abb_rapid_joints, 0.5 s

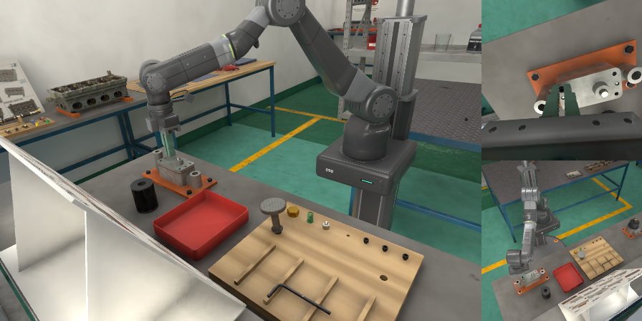R joints 31 53 52 0 76 161, 577 -391 76, -1 1 -100, 22 98 1, 8. Torso joints 441. Base. Camera 1056 329 465, -65 -60 -46, -65 76 -7
MoveAbsJ [31.5,52.5,52.5,0.3,75.5,161.1], vmax, fine, tool0;
g_MoveTo 7.6;
Set_torso [440.7];
Set_base [0.0,0.0,0.0];

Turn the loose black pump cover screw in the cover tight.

MoveAbsJ [31.5,52.3,52.9,0.1,74.9,167.1], vmax, fine, tool0;
g_MoveTo 22.6;
Set_base [0.0,0.1,0.0];
